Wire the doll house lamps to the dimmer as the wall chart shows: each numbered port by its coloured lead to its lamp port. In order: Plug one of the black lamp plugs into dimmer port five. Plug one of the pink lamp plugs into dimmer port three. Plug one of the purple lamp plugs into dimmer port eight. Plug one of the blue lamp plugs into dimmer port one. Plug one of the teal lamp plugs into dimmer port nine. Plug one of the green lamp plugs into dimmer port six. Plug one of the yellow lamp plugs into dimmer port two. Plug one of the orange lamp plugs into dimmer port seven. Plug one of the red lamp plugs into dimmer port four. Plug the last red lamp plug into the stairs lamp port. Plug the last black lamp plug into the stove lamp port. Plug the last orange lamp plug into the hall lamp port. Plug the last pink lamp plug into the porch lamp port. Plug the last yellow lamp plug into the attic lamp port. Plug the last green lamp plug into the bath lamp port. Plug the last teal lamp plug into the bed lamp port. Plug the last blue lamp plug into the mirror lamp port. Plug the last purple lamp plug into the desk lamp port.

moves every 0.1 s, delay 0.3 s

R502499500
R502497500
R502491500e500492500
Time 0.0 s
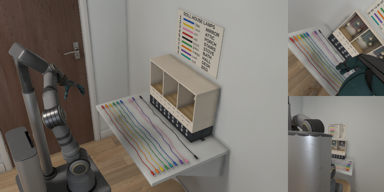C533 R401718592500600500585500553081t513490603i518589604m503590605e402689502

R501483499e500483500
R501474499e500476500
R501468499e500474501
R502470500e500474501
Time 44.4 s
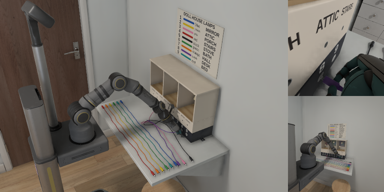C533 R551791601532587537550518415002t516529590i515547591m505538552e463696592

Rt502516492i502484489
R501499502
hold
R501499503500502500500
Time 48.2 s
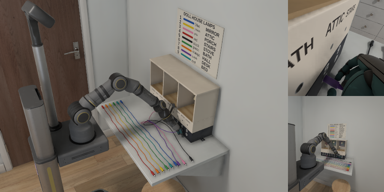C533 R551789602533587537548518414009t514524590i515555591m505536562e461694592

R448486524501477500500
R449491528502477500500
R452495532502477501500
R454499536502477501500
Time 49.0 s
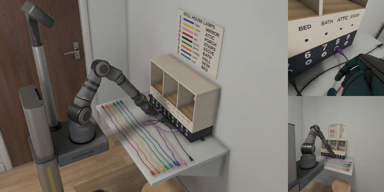C533 R517780621511585551584520449009t514524590i515555591m505536562e437678599

R458503542502476500500
R458503542502476500500e481501507
R458502542502477500500e483501506
R458502541502477500500e484502505
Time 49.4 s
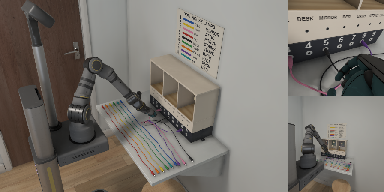C533 R504780634498584554594520472009t514524590i515555591m505536562e427679605

R458502541502477500500e487502505
R459503542502477500500e489504506
R459504544501477500500e491506508
R462507545501478500500e493510510
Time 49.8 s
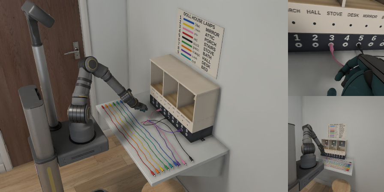C533 R488781649483583553598520500009t514524590i515555591m505536562e421679607

R465509546502480501500e495513513
R469513546502483501500
R472514545502485500500
R476514541501487500500
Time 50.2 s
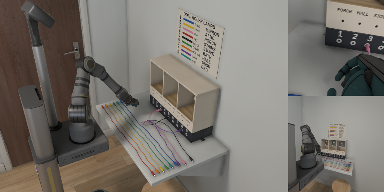C533 R474783664470583547594519527009t514524590i515555591m505536562e418682611

R481512535501490500500
R489507522501494500500e499512509
R495503510
hold
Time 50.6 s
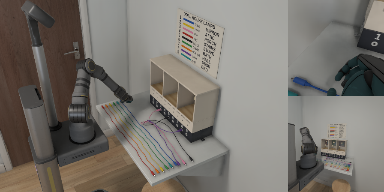C533 R464788680461582542588519543009t514524590i515555591m505536562e418688616

hold
hold
hold
hold
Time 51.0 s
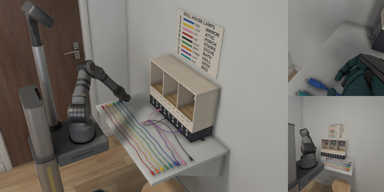C533 R461790684460582541586519547009t514524590i515555591m505536562e418690617

R502499499
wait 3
R495503508
R491508517
R489513520500499500500
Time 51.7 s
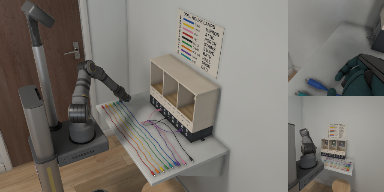C533 R462790684460582541586519547009t514524590i515555591m505536562e418690617

R492516517
R498514511501500499500
R505511507502500498500
R508507505504500494500
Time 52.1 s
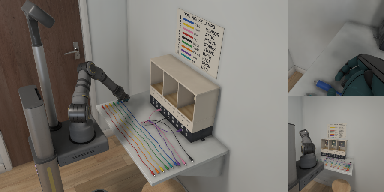C533 R458794690460582541586519547009t514524590i515555591m505536562e417694620

R508505504505500490500e475520510
R506503503506500488500
R505503503506500489500
R504502501505500492500
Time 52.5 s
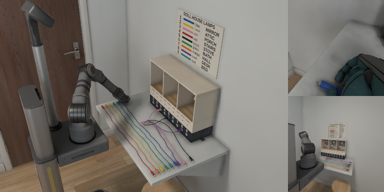C533 R460797692464583543587512548009t514524590i515555591m505536562e414699623

hold
Rt500500501
R501500500
hold
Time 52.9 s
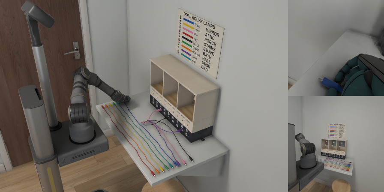C533 R462798693473583548587500548008t514524590i515555591m505536562e407705625

Rt500502500i500498500
Rt500505500i500495500
hold
Ri501495500
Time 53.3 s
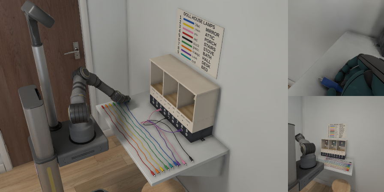C533 R462798693474583548588500548008t515524590i515555591m505536562e406705625

Ri501495500
Rt500500499i501498499
Rt500507496i501492495m500500498
Rt501513492i502487491m500500497
